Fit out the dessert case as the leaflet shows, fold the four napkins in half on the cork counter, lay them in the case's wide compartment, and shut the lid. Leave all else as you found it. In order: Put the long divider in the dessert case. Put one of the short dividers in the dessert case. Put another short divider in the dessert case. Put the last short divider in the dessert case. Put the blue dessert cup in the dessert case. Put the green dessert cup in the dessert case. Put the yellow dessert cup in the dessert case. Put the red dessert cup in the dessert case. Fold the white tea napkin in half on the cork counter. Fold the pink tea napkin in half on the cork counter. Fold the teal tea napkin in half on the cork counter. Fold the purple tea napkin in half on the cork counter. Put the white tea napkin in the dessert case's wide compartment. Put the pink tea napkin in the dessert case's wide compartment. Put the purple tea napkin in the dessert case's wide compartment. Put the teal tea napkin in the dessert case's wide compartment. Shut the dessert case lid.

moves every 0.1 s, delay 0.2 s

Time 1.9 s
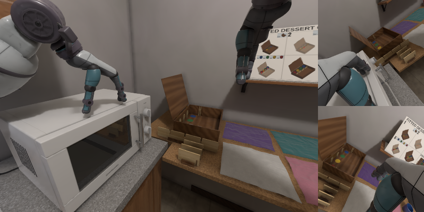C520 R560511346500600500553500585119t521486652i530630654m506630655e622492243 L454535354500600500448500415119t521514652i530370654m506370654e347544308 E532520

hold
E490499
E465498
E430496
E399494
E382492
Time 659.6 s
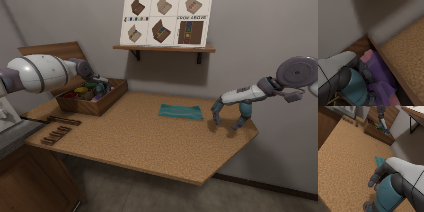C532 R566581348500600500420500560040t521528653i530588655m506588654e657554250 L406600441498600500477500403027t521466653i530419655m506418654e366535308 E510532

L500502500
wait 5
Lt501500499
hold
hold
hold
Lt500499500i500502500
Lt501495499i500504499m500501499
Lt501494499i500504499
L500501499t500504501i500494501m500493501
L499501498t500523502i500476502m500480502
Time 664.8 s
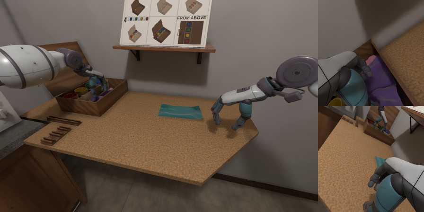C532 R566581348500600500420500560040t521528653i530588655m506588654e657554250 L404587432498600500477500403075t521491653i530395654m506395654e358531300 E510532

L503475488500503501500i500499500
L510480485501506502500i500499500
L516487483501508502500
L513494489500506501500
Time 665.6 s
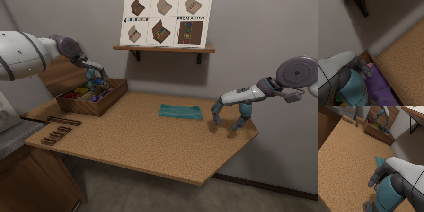C532 R566581348500600500420500560040t521528653i530588655m506588654e657554250 L409573424495600502466500406073t522489653i530396655m506395654e354527295 E510532

hold
L513499489501507502500e497498496
L527498478502513503500e494496492
L534498472503516504500
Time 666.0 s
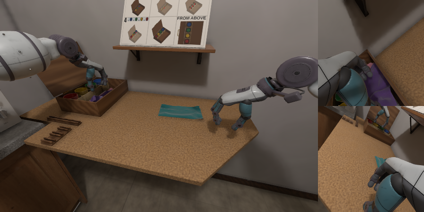C532 R566581348500600500420500560040t521528653i530588655m506588654e657554250 L409573424495600502466500406073t522489653i530396655m506395654e355527295 E510532

L534499473503516504500
L534500474502516503500
L533501475501515503500
L533502475501515503500e499497498
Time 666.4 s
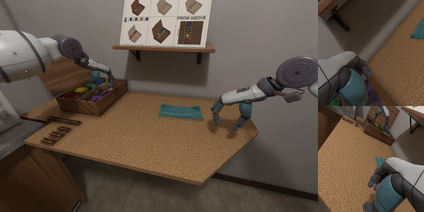C532 R566581348500600500420500560040t521528653i530588655m506588654e657554250 L422572413490599508446501416073t522489653i530396655m506395654e352527292 E510532

L534502476502516503500
L535503479502516502500
L536505482503516502500
L536508487503515502500
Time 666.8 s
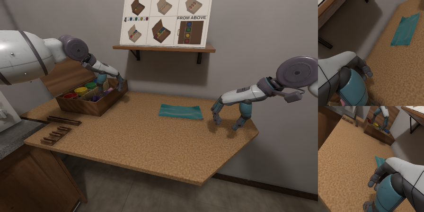C532 R566581348500600500420500560040t521528653i530588655m506588654e657554250 L434572404488599512431501428073t522489653i530396655m506395654e352526291 E510532

L537510490504515502500e509499510
L538511491504516502500
L538510490505516502500
L538510490505515502500
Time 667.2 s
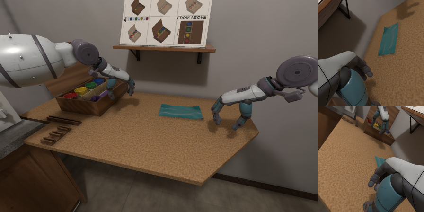C532 R566581348500600500420500560040t521528653i530588655m506588654e658553250 L451575398488597521415501447073t522489653i530396655m506395654e354526295 E510532

L537510490505515502500
L536510490504515502500e514500514
L537510491504516501500e514500514
L536509493504515501500
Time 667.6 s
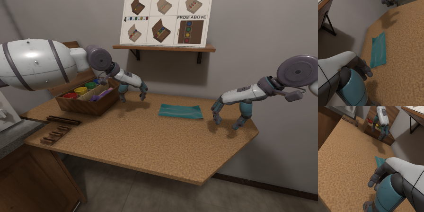C532 R566580348500600500420500560040t521528653i530588655m506588654e657553250 L467579395490595530406501467073t522489653i530396655m506395654e359528300 E510532

L535510495504514501500
L531512500503511501500
L528510506502509500500
L526509510502508500500e520503517
